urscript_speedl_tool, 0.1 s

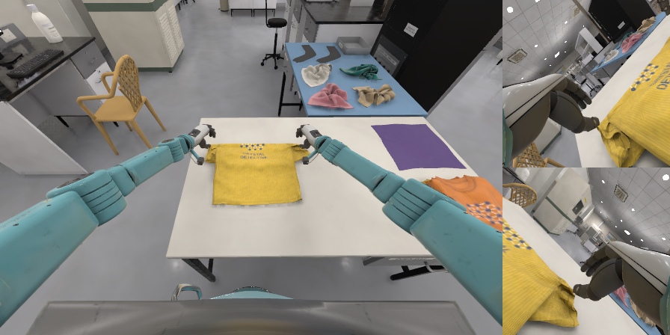R 212 560 587, -12 86 49, -21 -50 84, 30, tips 15 24 124, 21 69 125, 4 69 125. L -175 559 586, 19 86 47, -32 50 -80, 31, tips 15 -24 124, 21 -70 125, 4 -70 125. Base. Head 0 52. Camera 1447, 0 79 62, 100 0 0

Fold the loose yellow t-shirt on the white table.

speedl(in_tool([-0.029, 0.032, -0.073, 0.11, -0.01, -0.11]), a=5) # right
rq_move(133) # right
set_thumb([0.000, -0.050, 0.000]) # right
set_index([0.000, 0.050, 0.000]) # right
set_middle([0.000, 0.050, 0.000]) # right
speedl(in_tool([-0.019, -0.032, -0.073, -0.11, -0.04, 0.02]), a=5) # left
rq_move(131) # left
set_thumb([0.000, 0.050, 0.000]) # left
set_index([0.000, -0.049, 0.000]) # left
set_middle([0.000, -0.049, 0.000]) # left
set_base([0.000, 0.000, 0.00])
set_head([0.00, 0.00])
